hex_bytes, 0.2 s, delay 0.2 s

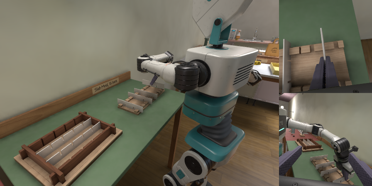R 393 213 1054, -91 7 -41, -42 -3 91, 128. L 111 462 1119, -38 90 23, 52 0 85, 3. Base. Camera 538, 1 44 90, 100 -2 0

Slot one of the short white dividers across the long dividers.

80080080080080080000086C6DC7D6800800800FFF800800800
